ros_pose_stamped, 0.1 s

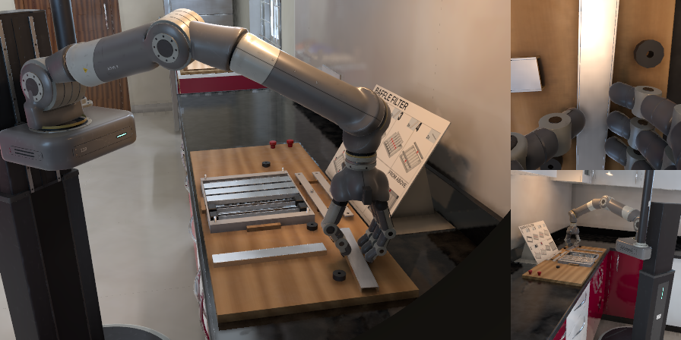R 797 88 51, 0 0 -100, 83 56 0, 20, tips 0 -23 175, 30 21 178, 0 21 178, -30 21 178. Base. Camera 1110 -828 586, -48 80 -36, 86 50 -3
pose: {position: {x: 0.7973, y: 0.0882, z: 0.0515}, orientation: {x: -0.469, y: -0.883, z: 0.002, w: 0.001}}
gripper: {position: 0.0199}
thumb: {thumb_x: 0.0000, thumb_y: -0.0225, thumb_z: 0.1755}
index: {index_x: 0.0303, index_y: 0.0207, index_z: 0.1779}
middle: {middle_x: 0.0000, middle_y: 0.0207, middle_z: 0.1779}
ring: {ring_x: -0.0303, ring_y: 0.0207, ring_z: 0.1776}
base: {forward: 0.0000, left: 0.0000, turn_left: 0.000}

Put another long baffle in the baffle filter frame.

pose: {position: {x: 0.7972, y: 0.0885, z: 0.0515}, orientation: {x: -0.469, y: -0.883, z: 0.002, w: 0.001}}
gripper: {position: 0.0112}
thumb: {thumb_x: 0.0000, thumb_y: -0.0190, thumb_z: 0.1754}
index: {index_x: 0.0303, index_y: 0.0163, index_z: 0.1779}
middle: {middle_x: 0.0000, middle_y: 0.0163, middle_z: 0.1779}
ring: {ring_x: -0.0303, ring_y: 0.0172, ring_z: 0.1776}
